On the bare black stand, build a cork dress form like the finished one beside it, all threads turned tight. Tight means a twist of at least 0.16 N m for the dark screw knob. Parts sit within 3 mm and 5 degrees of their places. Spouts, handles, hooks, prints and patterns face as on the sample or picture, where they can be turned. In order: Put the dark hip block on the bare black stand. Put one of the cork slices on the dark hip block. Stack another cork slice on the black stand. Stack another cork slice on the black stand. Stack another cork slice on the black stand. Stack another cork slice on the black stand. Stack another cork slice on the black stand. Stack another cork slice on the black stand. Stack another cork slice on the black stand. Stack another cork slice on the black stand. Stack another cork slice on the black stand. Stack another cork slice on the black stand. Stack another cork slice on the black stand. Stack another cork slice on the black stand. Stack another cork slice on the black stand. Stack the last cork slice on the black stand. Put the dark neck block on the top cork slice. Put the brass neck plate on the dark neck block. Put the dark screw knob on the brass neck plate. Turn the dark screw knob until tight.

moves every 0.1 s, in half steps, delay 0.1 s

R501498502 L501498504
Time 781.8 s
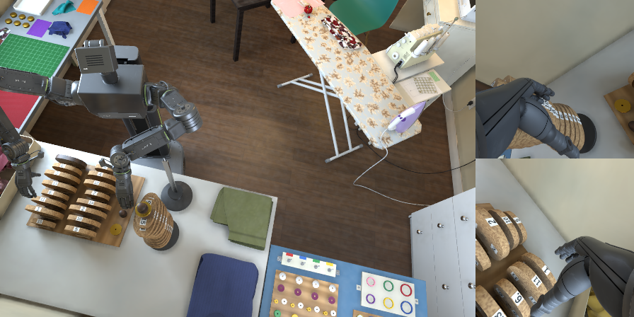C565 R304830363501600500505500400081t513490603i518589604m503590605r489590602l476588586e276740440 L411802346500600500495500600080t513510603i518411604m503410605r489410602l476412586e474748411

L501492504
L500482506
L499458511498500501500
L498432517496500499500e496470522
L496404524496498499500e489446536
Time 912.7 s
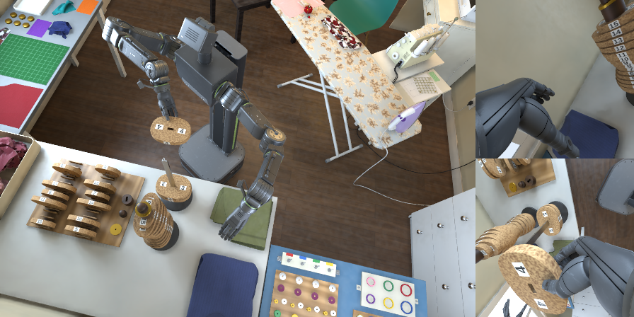C565 R453762414535507406498600506017t512523605i518553605m503553605r490553602l477550591e390740509 L518780314486598484565521573080t513510603i518411604m503410605r489410602l476412586e561772402

R484504417498498507500
R480506404e528522434
R480506404497498505500
R481504416497500505500
R484504434
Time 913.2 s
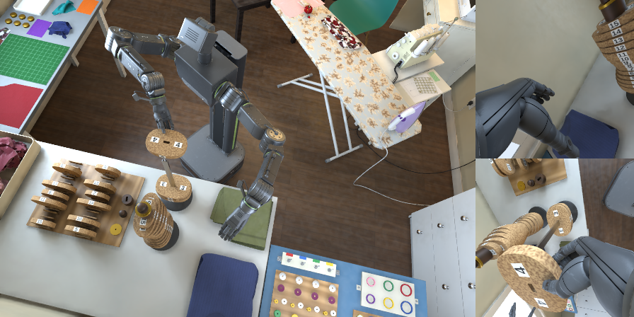C565 R450763398536508407494600506017t512523605i519553605m503553605r490553602l477550591e394744498 L518780314486598484565521573080t513510603i518411604m503410605r489410602l476412586e561772402

R488506456
R493510473t501520493r500498500
R496512486
R499516496
R500520500t502520493r500496499
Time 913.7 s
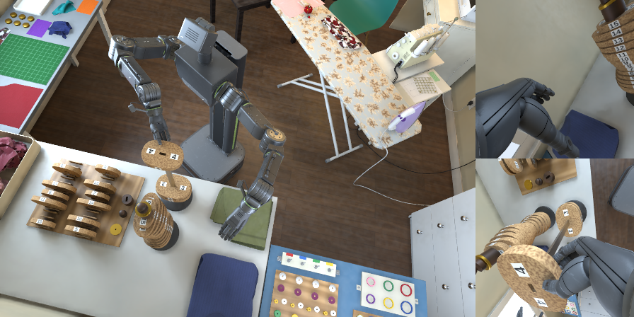C565 R448765388535508407493600505017t512523605i519553605m503553605r490554603l477550591e397747491 L518780314486598484565521573080t513510603i518411604m503410605r489410602l476412586e561772402

R501526504
R499532504
R499536504
R499538504e496510495
R501538504e497508497
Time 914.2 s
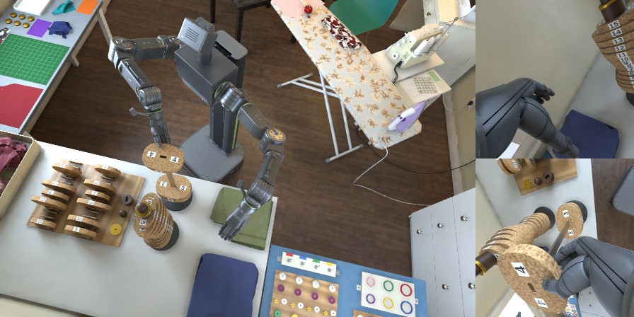C565 R447771388535507407493600505017t513523605i519553605m503553605r489553603l477550591e396749491 L518780314486598484565521573080t513510603i518411604m503410605r489410602l476412586e561772402

R499532504
R501524504
R499514504
hold
hold
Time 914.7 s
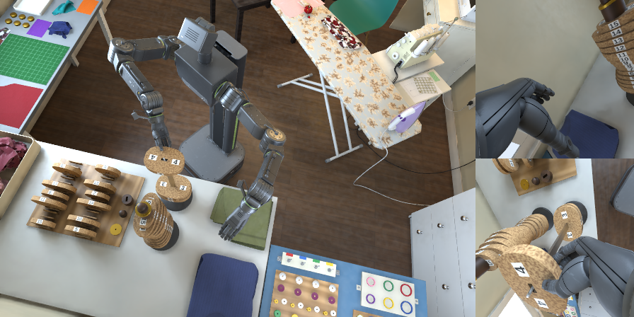C565 R448777388535507407493600505017t513523605i519553605m503553605r489553603l477550591e395751490 L518780314486598484565521573080t513510603i518411604m503410605r489410602l476412586e561772402

hold
R501512504
R499530504
R499560504
R499588504e494528487
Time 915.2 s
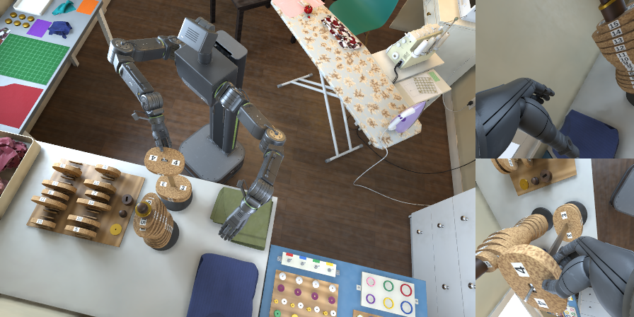C565 R448779388535507407493600505017t513523605i519553605m503553605r489553603l477550591e395751490 L518780314486598484565521573080t513510603i518411604m503410605r489410602l476412586e561772402

R499614504e493538481
R501634504e494548477
R501644504e494562471
R501648504
R502650506
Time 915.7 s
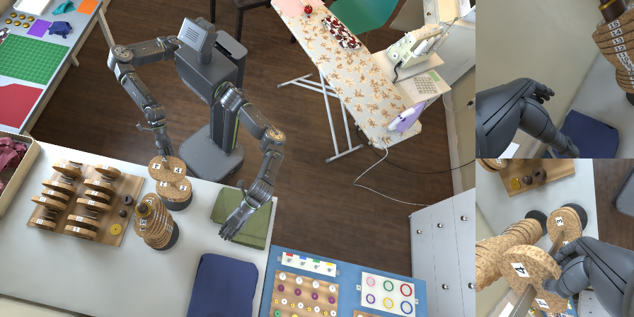C565 R447801387535507407493600505017t513523605i519553605m503553605r489553603l477550591e393759487 L518780314486598484565521573080t513510603i518411604m503410605r489410602l476412586e561772402

R502648506
R500642506
R499630504
R502606506
R502580506
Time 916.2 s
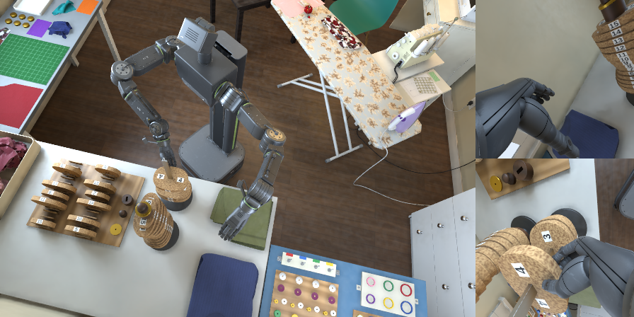C565 R447830387535507407493600505017t513523605i519553605m503553605r489553603l477550591e391778482 L518780314486598484565521573080t513510603i518411604m503410605r489410602l476412586e561772402

R501550504
R499528504502500501500t501516495i498491497m500497499r500498499
R499510504509500504500t500505499i499497499m500499500r500499500
R499500502519500507500t500499500i501500500m500501500r500501500
R501494502528502511500t500499500i501501500m500501500r500502500l500502500e533450476
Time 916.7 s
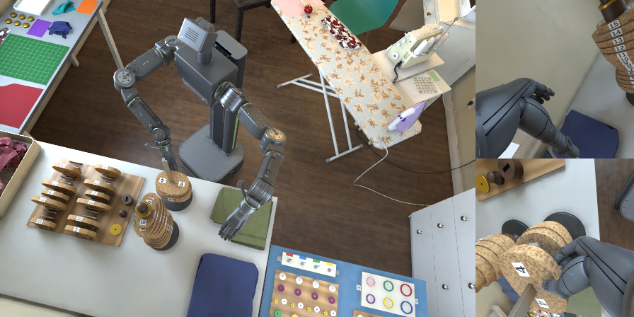C565 R447841388535510407492599507019t513522605i518553605m503553605r489553603l477550591e393784480 L518780314486598484565521573080t513510603i518411604m503410605r489410602l476412586e561772402

R501492502532502512500t500499500i501502500m500502500r500502500l500503500e535458476
R499492504535502513500t500498500i500502500m500503500r500503500l500503500e528482480
R500494506535502513500t500495500i500506500m500506500r500507500l500507500e522498484
R499496511534502511500t500496500i499507500l500510500e519512485
R500500515532502512500i498505500l500509500e515520488
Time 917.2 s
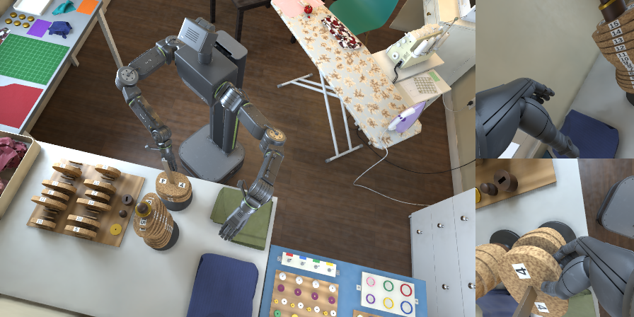C565 R447841388533530410485595527026t513519605i520558606m503558605r489558603l476554592e397779477 L518780314486598484565521573080t513510603i518411604m503410605r489410602l476412586e561772402

R497506519525500510500i499501500e508524492
R494514522521500507500i499499500e503526495
R489526530514500505500m501500500e491530505
R488534541509502504500t500501500e481530514
R495528559e476518517
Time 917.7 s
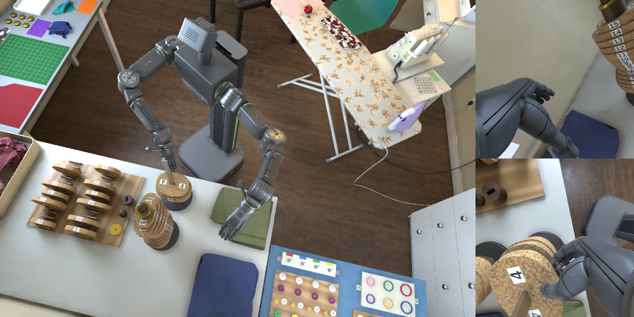C565 R446844391530548417479588543032t512517605i518562606m503561605r489562603l476563592e398783476 L518780314486598484565521573080t513510603i518411604m503410605r489410602l476412586e561772402

R506516575
R513506586
R517500586
R514500565
hold
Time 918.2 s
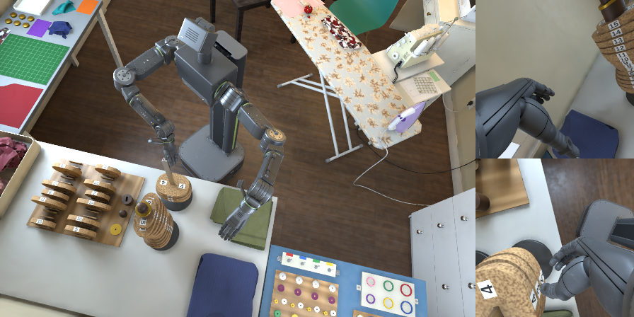C565 R447847405529550418478587545031t513518605i518561606m504561605r489562603l476563592e392783481 L518780314486598484565521573080t513510603i518411604m503410605r489410602l476412586e561772402

hold
hold
R499498504
hold
hold
